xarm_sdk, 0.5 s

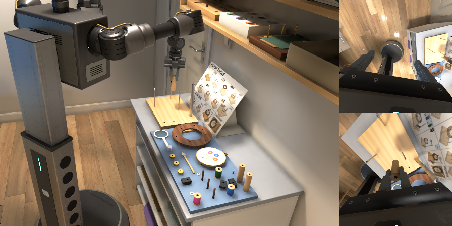R 566 -242 232, -1 0 -100, 49 -87 0, 22. L 420 222 499, 0 0 -100, 42 -91 0, 110. Base. Camera -809 -1058 930, 74 45 -50, 54 -84 5
right.set_servo_cartesian([566.4, -242.4, 231.5, -179.8, 0.4, 29.6])
right.set_gripper_position(167)
left.set_servo_cartesian([420.1, 221.5, 498.5, 180.0, 0.0, 25.0])
left.set_gripper_position(850)
base.move(0.0, 0.0, 0.0)

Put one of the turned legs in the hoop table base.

right.set_servo_cartesian([659.7, -173.4, 235.9, -180.1, -0.1, 30.9])
right.set_gripper_position(0)
left.set_servo_cartesian([419.9, 221.5, 498.6, 180.0, 0.0, 25.0])
